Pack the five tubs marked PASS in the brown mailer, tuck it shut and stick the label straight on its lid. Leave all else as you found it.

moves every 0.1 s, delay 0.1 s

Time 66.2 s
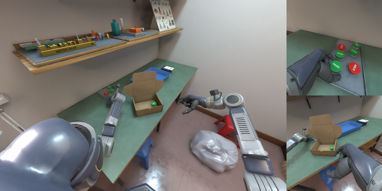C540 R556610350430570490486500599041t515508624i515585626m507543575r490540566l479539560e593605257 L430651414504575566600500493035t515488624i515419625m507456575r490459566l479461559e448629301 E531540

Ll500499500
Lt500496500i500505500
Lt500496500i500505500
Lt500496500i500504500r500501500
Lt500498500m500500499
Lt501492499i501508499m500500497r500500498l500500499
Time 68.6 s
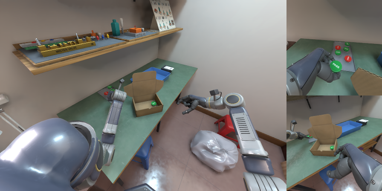C540 R556610350430570490486500599041t515508624i515585626m507543575r490540566l479539560e593605258 L450628394519578559594502466026t515482624i515427625m507455563r490457556l478458551e450634290 E531540

L539489472496516502500
L540491481497515501500
L542494491497515501500
L542497500497514502500
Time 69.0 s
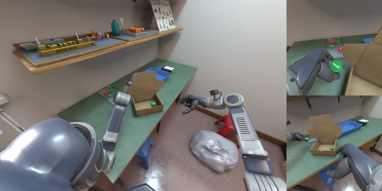C540 R556610350430570490486500599041t515508624i515585626m507543575r490540566l479539560e593605258 L468623384530582549584502445026t515482624i515427625m507455563r490457556l478458550e452634289 E531540

L543501508497514502500
L544502515497514501500e501490525
L545503518498513501500e502488528
L545504519498513501500
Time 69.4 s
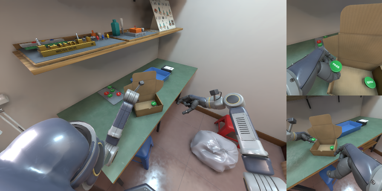C540 R556610350430570490486500599041t515508624i515585626m507543575r490540566l479539560e593605258 L487624388537585538570502428026t515482624i515427625m507455563r490457556l478458550e453630299 E531540

L544503519498512501500
L539502517498511501500
L525501510499507501500
L509500503500503500500
